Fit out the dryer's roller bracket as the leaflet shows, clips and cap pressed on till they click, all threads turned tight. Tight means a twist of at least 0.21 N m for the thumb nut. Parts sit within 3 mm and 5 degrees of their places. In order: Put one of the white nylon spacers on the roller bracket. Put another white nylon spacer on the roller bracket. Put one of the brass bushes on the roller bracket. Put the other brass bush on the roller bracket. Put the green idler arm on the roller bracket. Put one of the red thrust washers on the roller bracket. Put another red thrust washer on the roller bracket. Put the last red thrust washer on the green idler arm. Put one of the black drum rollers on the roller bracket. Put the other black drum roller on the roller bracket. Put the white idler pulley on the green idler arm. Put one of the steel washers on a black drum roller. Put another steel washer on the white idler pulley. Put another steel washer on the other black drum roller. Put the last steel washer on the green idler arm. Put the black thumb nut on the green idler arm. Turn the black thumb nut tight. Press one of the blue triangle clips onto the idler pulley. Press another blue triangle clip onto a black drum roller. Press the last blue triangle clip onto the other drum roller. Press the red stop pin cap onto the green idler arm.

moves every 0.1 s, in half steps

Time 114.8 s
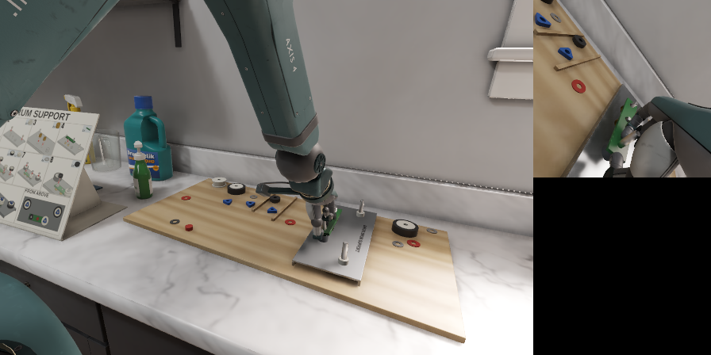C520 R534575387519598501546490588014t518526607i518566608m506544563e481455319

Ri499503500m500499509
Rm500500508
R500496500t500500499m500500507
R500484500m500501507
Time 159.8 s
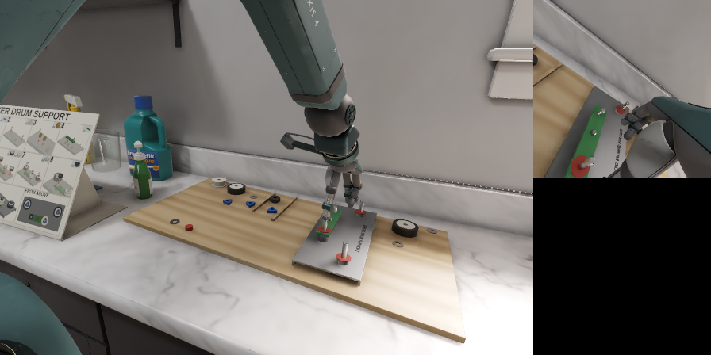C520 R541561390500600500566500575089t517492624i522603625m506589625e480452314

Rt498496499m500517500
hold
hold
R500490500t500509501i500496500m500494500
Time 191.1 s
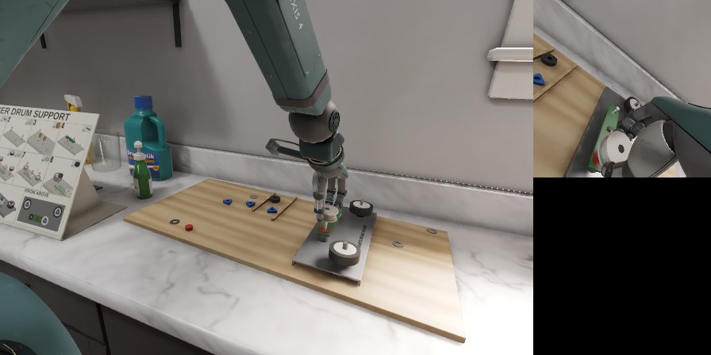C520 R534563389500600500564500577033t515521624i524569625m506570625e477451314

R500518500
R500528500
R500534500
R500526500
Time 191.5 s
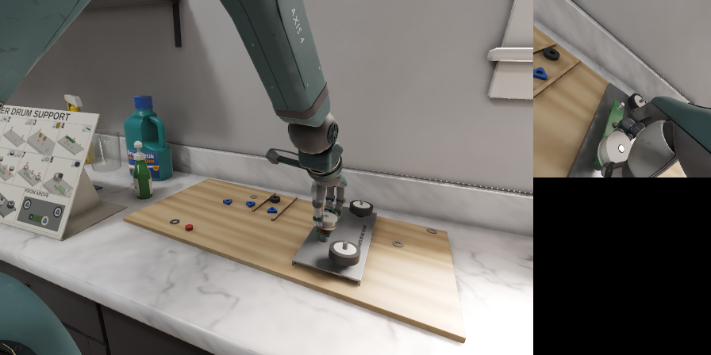C520 R534568389500600500564500577033t515521624i524569625m506570625e479453316

R500516500
R500508500
Rt502510498i499496499
hold
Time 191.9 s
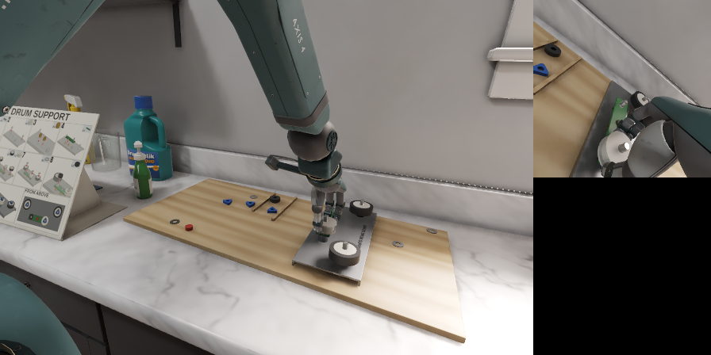C520 R534570389500600500564500577033t515521624i524569625m506570625e480454317

hold
hold
Rt500505500i500498500m500497499
Rt499500500i500499500m500499500
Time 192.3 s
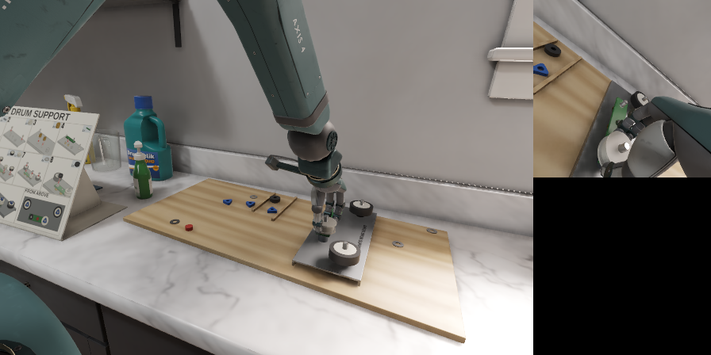C520 R534570389500600500564500577034t515520624i524569625m506570625e480454317

Rt500498500i500502500m500502500
Rt500496500i500504500m500505500
Rt500492500i500511500m500510500
Rt500492500i500512500m500509500
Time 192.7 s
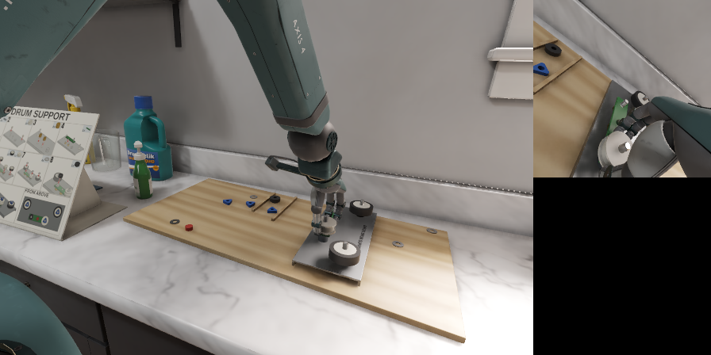C520 R534571389500600500564500577047t515514624i524577625m506577625e480454317

Rt500497500i500508500
Ri500502500
R502492499
R502480499
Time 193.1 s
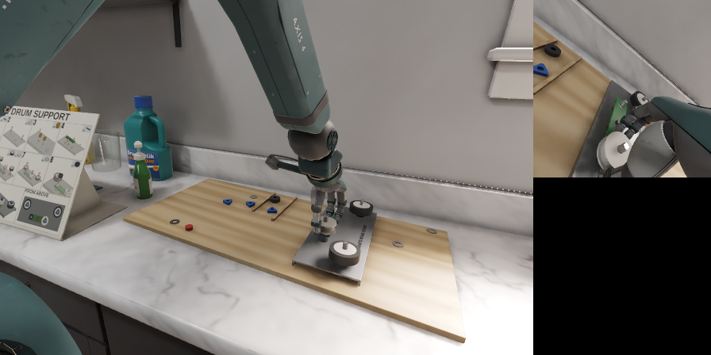C520 R534570389500600500564500577053t515513624i524581625m506581625e480454317

R500464500
R499448498
R500446500
R500464500
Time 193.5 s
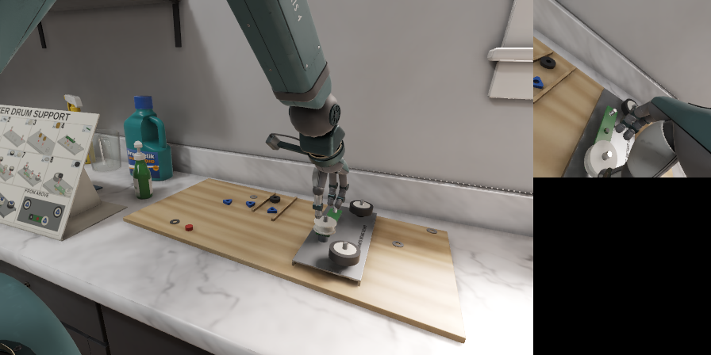C520 R534560389500600500564500577053t515513624i524581625m506581625e476450313

R500484500
R500494500
R500498500
hold
hold
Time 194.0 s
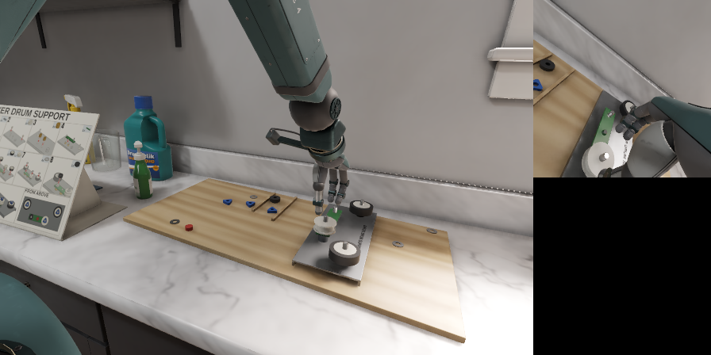C520 R534558389500600500564500577053t515513624i524581625m506581625e475449312

B503500500
B510500500
B516500500
B513500501
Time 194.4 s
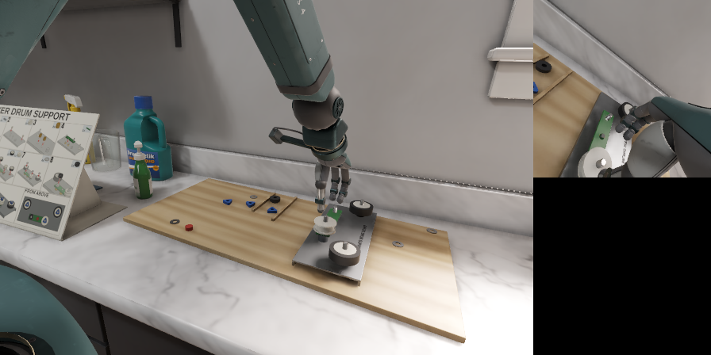C520 R536558392500600500564500577053t515513624i524581625m506581625e478449315

hold
hold
hold
hold
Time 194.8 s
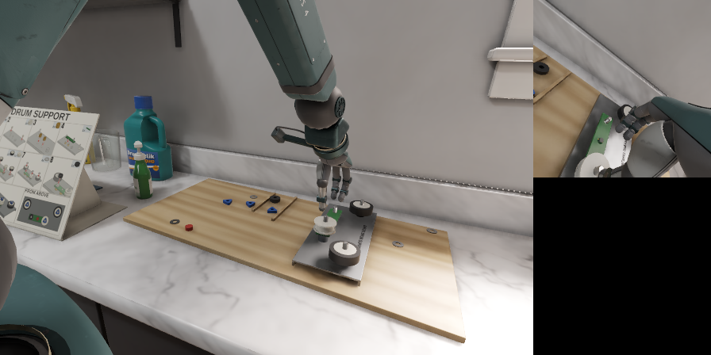C520 R537558393500600500563500577053t515513624i524581625m506581625e478449316

hold
hold
hold
hold
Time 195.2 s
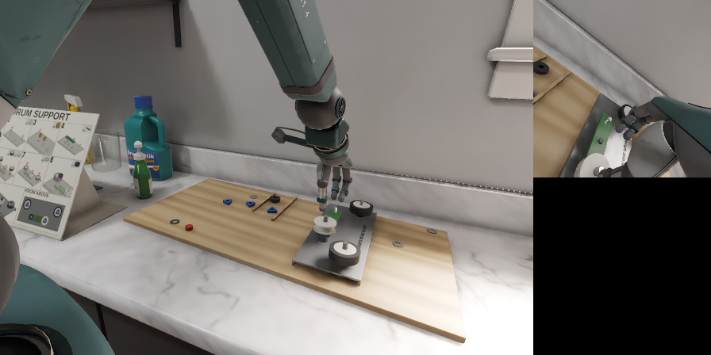C520 R537558393500600500563500577053t515513624i524581625m506581625e478449316

hold
R500498500
R502486499
R504476499
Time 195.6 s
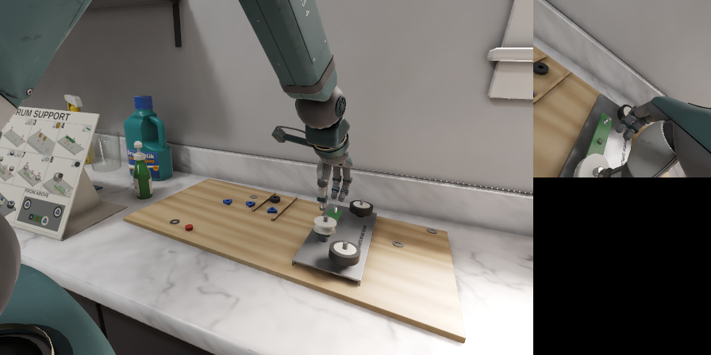C520 R537558393500600500563500577053t515513624i524581625m506581625e478449315

R517478499500504500500
R530486497500506500500
R529500498
R520510500500502500500
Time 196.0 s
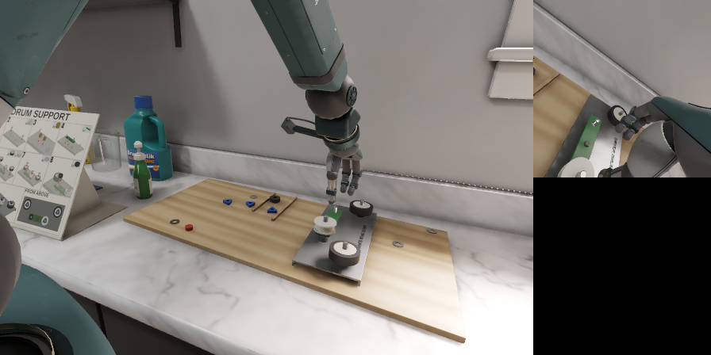C520 R541554393500600500566500576053t515513624i524581625m506581625e479449315

R509508498500502500500
R504502499
hold
hold
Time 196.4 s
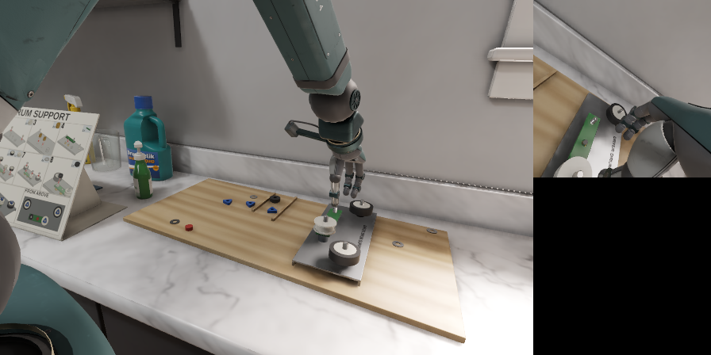C520 R543555393500600500566500575053t515513624i524581625m506581625e480450316

hold
Rt500498501i499503501m500495499
Rt500490501i496512501m499480489
Rt500481500i494519500m499467471
Rt500479498i494519497m500473461
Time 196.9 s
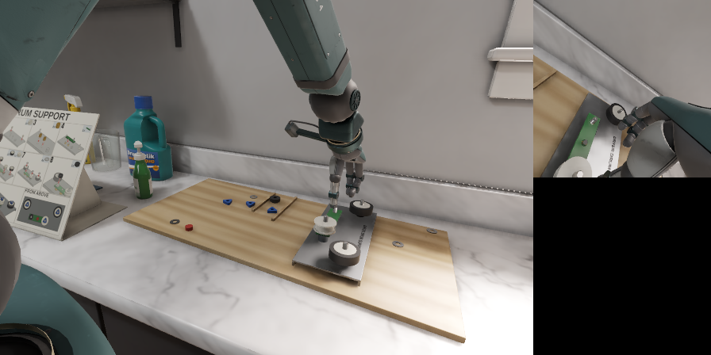C520 R543555393500600500566500575056t515506625i522590627m505566617e480450316

Rt500485498i495512497m501485464
Rm501495483
Rm501498493
Rm500500496
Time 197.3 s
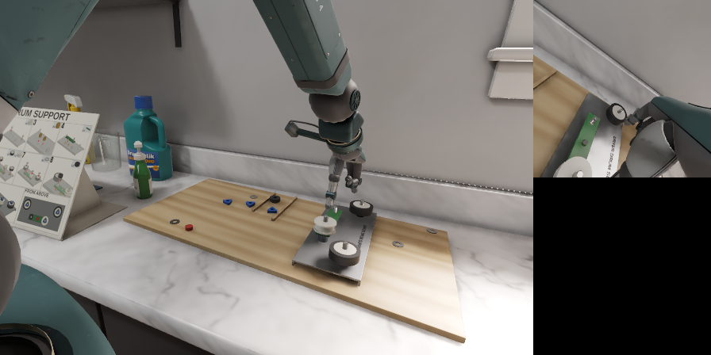C520 R543555393500600500566500575071t515488623i516606624m506543578e480450316

Rt500510501i499494501
R500494500t500516500i499488502
R502486499t500515497i500487501
R509474498500502500500t500512492i500487494
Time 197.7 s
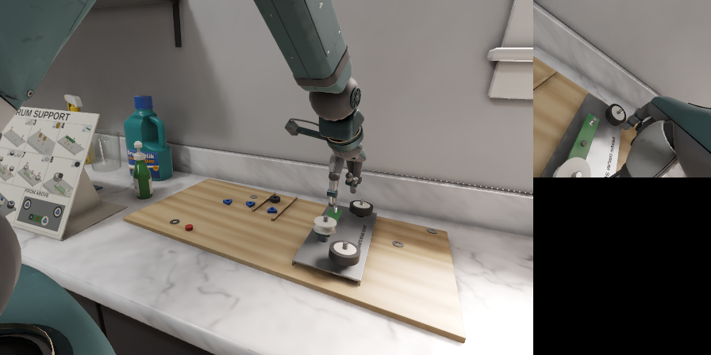C520 R543554393500600500566500575051t515503623i515594626m506544574e480449315

R517468499t501513484i500489489
R529474498500504500500t501510486i501489483
R539484498500506500500t500511491i501490488
R550494496500508500500t499503497i501491494
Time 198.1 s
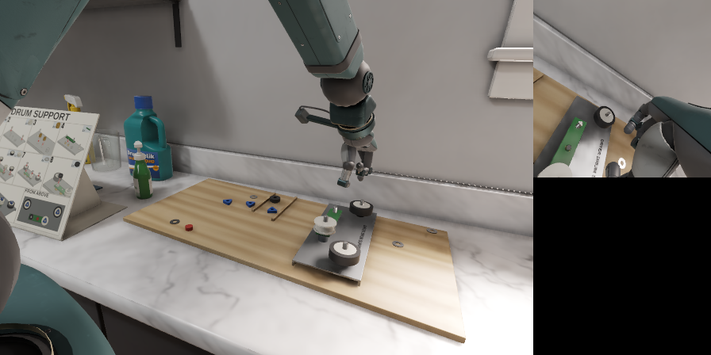C520 R548549392500600500568500573030t516516608i516579611m506544574e481449314

R559498494500508500500t500504499i500497499
R566500494500510500500t500500499i500499499
R572504494500510500500t501506499i501495498m500500498
R572512494500510500500t501500500i500498500m500499500
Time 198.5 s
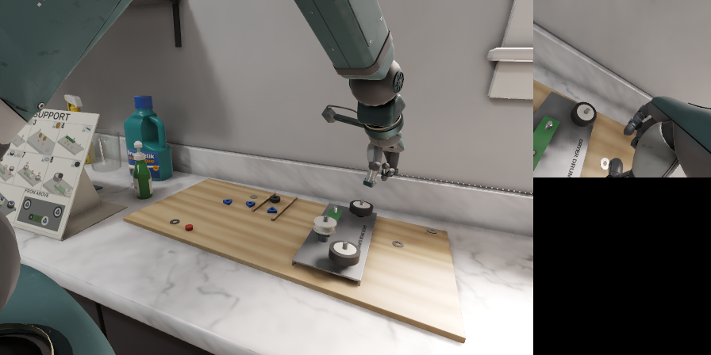C520 R563549391499600500573501568022t516521606i517572607m506544574e487454316

R568522493502508499500t501505499i501493498m500500498
R558536493500506497500t500499500i500499500m500500501
R548550493500506500500i500502501
R533560497500504500500
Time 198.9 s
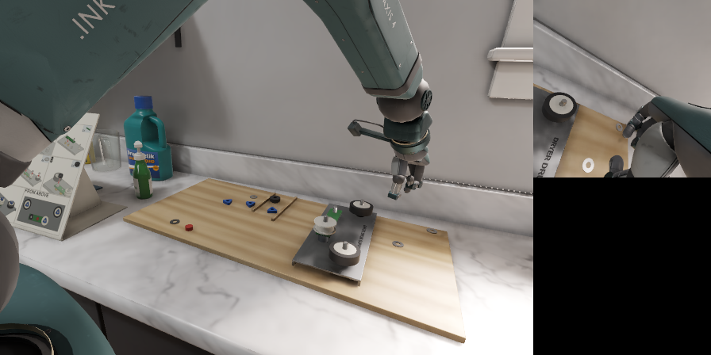C520 R574555390500600500577500564018t517523606i517568606m506544573e496461320

R519568498
R508570497
R502568499
R500558500
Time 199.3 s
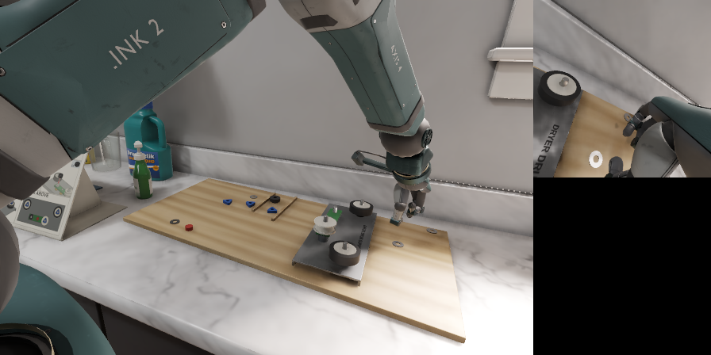C520 R578571390500600499578501563020t517522606i517571608m506544574e501468323

R500546500
R500530500
R499520498
hold
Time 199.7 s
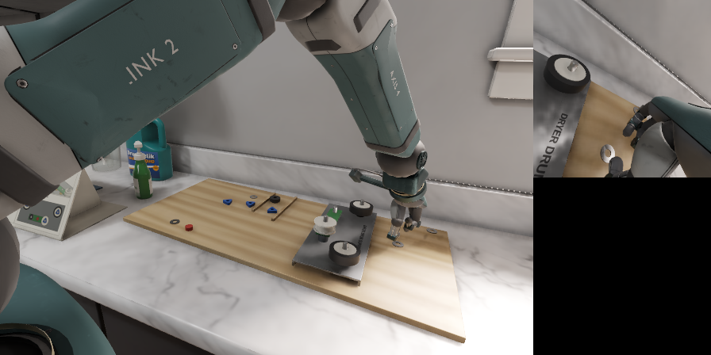C520 R578578390500600500577500563020t517522606i517571608m506544574e504472325

R500502500
hold
hold
R500508500
R500516500
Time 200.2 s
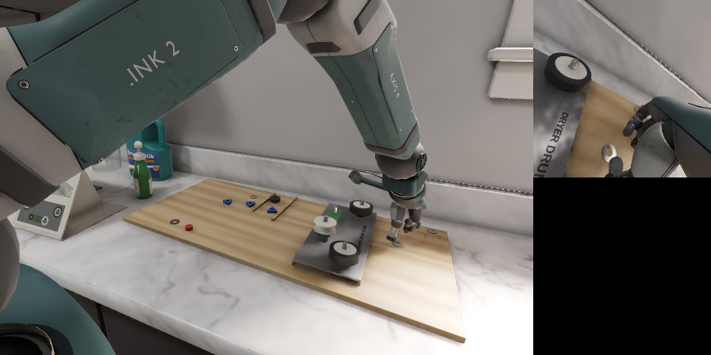C520 R578579390500600500577500563020t517522606i517571608m506544574e504472325

R500524500
R500526500
R500520500
R500514500
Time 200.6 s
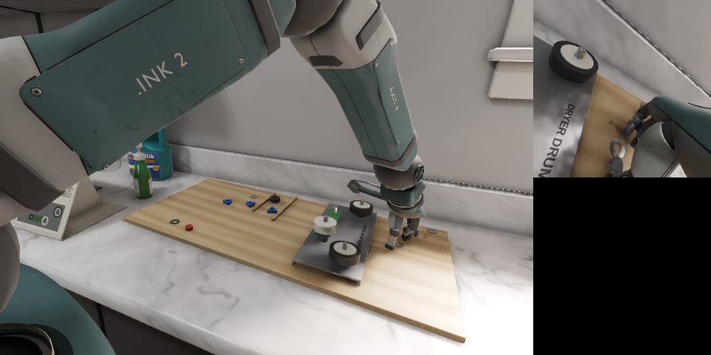C520 R578584390500600500577500563020t517522606i517571608m506544574e505475326

R500508500
hold
R500504500500500500500i499501501
Rt501504500i500496501
hold
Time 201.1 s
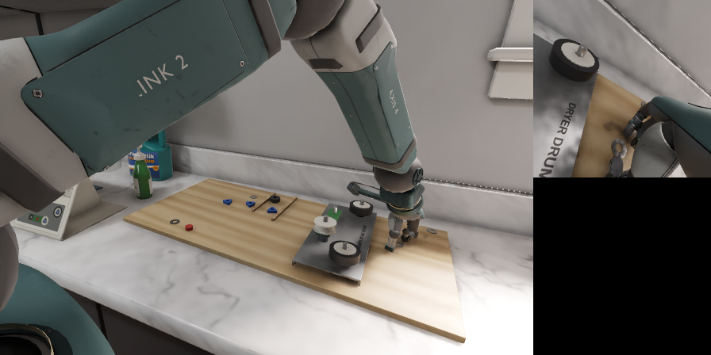C520 R578585390500600500578500563019t517522606i517571607m506544574e506475327

Ri501496501
Rt500503500i500495500
R498504497i500495500
Rt500502500i500495500
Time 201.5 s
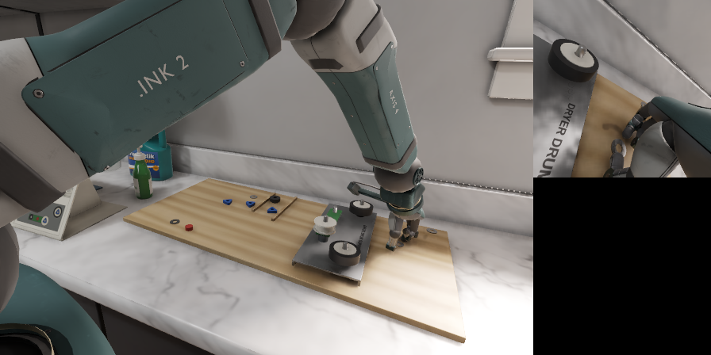C520 R578585390500600500578500563014t517526606i517567607m506544574e506475327

Rt500497500i501496500
Ri501496500
Ri501496501
Ri500496501
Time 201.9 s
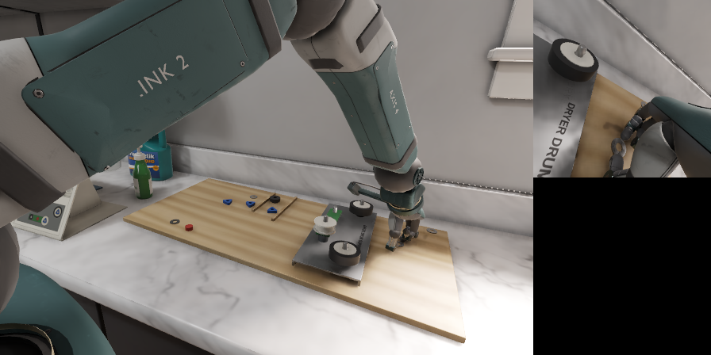C520 R578585390500600500578500563014t517524606i518563608m506544574e506475327

Ri500496500
Ri500495500
Ri501495500
hold
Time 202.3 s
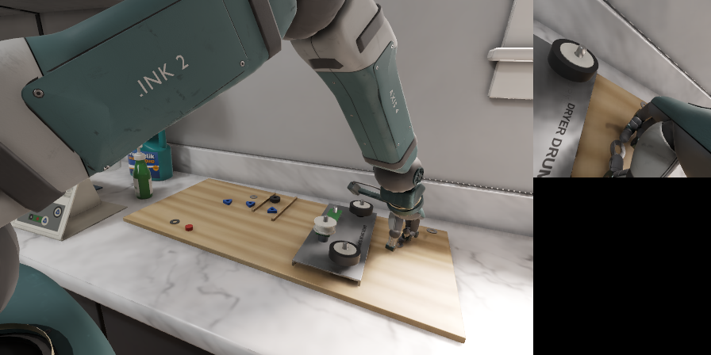C520 R578585390500600500578500563012t517524606i519559608m506544574e506475327

Ri501495500
Rt500501500i500499500
Rt500504499i500498498m500500498
Ri500497498m500500497
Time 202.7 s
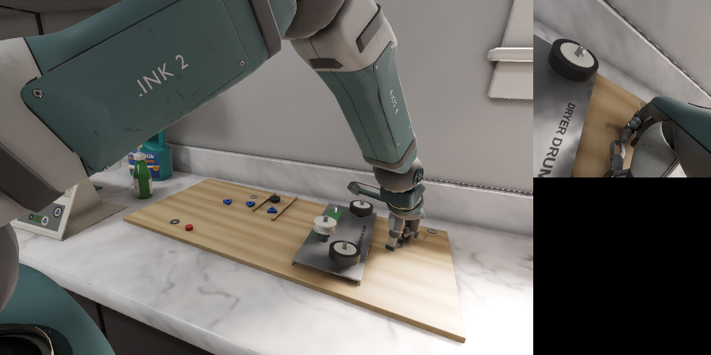C520 R578585390500600500578500563011t517525606i519559608m506544573e506475327

Rm500500497
Rm500500497
Rm500500497
Rm500500497
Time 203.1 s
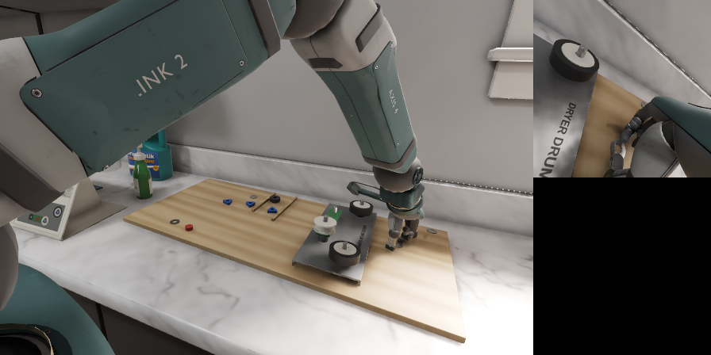C520 R578585390500600500578500563011t517526607i518560608m506544569e505475327

hold
Rt500503499i501494498m500500497
R502494499t500506497i501491496
R502478499t501508497i502490496m500500497
R500452500i502489494m500501498
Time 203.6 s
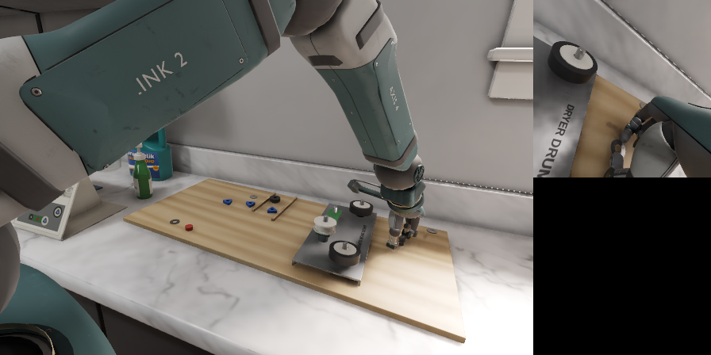C520 R578583390500600500578500563010t517527607i518560609m506544565e505474326

R498430501t500503497i502492496m500501498
R494418512500498500500t499501497i501494496m500501498
R489420524500496500500
R479436547500492500500t499501498i501493496
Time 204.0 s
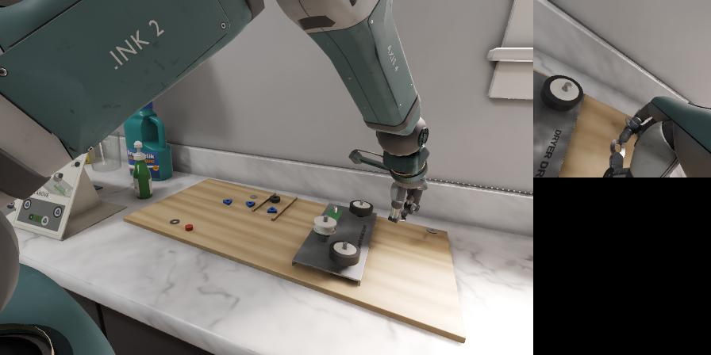C520 R577567393500600500577500564011t517527607i518560609m506545563e500467323

R471454566500488500500m500500501
R464476577498486501500
R463492580500486500500
R467502572500488500500
